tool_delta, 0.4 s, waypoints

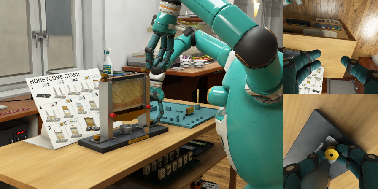R 40 430 1602, -15 98 -15, 99 15 0, 22, tips 0 -19 145, 12 21 147, -12 18 147. L 38 115 1051, -25 96 12, -52 -3 -85, 38, tips 0 28 146, 12 -27 146, -12 -27 147. Base. Camera 480, 0 19 98, 100 0 0

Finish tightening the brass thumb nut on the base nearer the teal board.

R500499500500500500481t500520492i500483494m500485495 L500500500500500500499t500500500i500500500m500500500 B500500500
